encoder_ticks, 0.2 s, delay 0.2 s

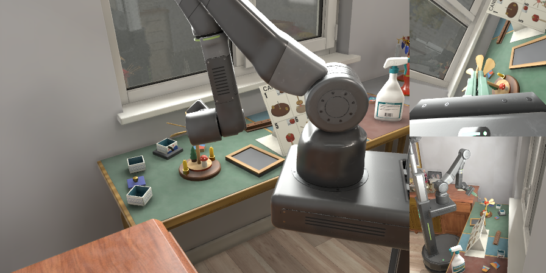R joints -9 54 134 -100 75 58, 402 -147 241, 29 -92 -28, -68 1 -74, 2. Torso joints 507. Base. Camera 30 753 645, 36 -83 -43, -93 -36 -9
1944,2663,3571,905,2900,2711,2,507,0,0,2048

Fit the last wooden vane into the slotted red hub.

1912,2866,3553,800,3063,2872,0,507,0,0,2048
